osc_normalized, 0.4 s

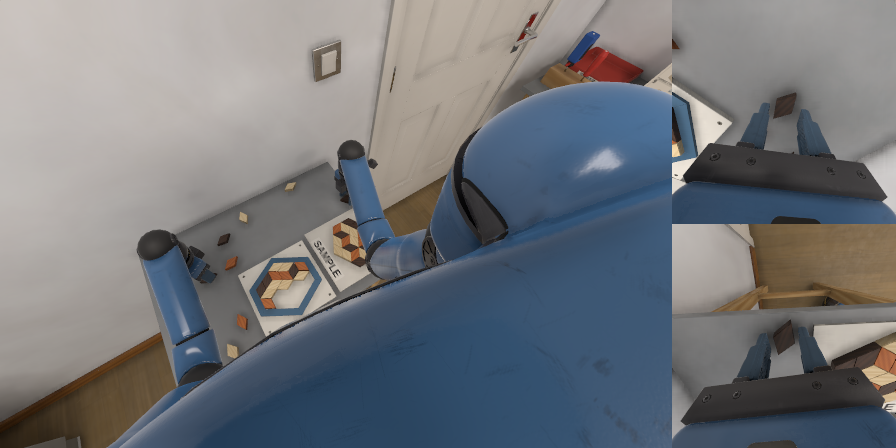R 488 -368 23, 0 0 -100, -100 -9 0, 40. L 497 163 46, 0 0 -100, 86 52 0, 40. Base. Camera 83 -36 809, 38 -26 -89, -57 -82 0

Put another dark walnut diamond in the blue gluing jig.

[0.000, 0.000, 0.000, 0.000, 0.000, 0.000, 0.14, 0.002, 0.004, -0.110, 0.000, 0.000, -0.033, 0.14, 0.000, 0.000, 0.000]
